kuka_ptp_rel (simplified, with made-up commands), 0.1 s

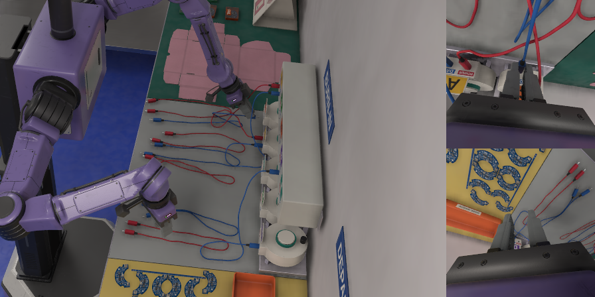R joints 148 108 44 123 -53 -120 22, 390 -417 1032, 13 12 -98, -65 76 0, 26. L joints 121 1 0 99 -5 15 -4, 605 255 868, 57 1 -82, -1 100 0, 11. Torso joints 800. Base. Camera 500 -1442 2329, 1 72 -70, 99 7 9

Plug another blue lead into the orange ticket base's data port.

L: GRIP(0.0)
